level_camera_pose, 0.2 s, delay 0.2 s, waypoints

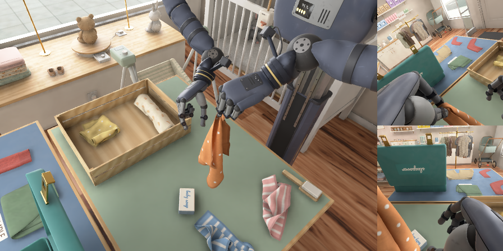R 36 583 562, 16 76 -63, -91 -13 -39, 27, tips 15 18 124, 15 76 125, 6 44 74, -10 40 66, -21 39 60. L 98 441 465, -23 97 10, 92 17 36, 0, tips 13 -41 125, 17 -52 126, 6 -45 63, -10 -43 56, -22 -42 51. Base. Camera 1604, 2 72 69, 100 -3 0
R509646390516576437409487461027t500500500i500500500m500500500r500500500l500500500 L525610366477597510592517536000t500500500i500500500m500500500r500500500l500500500 B500500500

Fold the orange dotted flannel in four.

R509644392517576437409487461027t500499500i500501500r500500499l501500499 Lt503480492i503521491m500501501l501500500 B500500501
